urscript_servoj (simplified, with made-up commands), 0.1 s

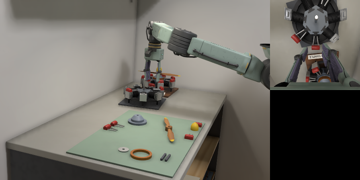R joints -14 105 91 74 75 93 -144, 782 -244 113, 0 0 -100, 99 -11 0, 45. Torso joints 618. Base. Camera 260 1296 442, 36 -90 -24, -92 -38 5
servoj([-0.2451, 1.8400, 1.5944, 1.2871, 1.3069, 1.6213, -2.5073])
rq_move(159)
set_torso([0.618])
set_base([0.000, 0.000, 0.0000])

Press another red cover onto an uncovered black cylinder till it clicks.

servoj([-0.3235, 1.8927, 1.5449, 1.3634, 1.2606, 1.6583, -2.5201])
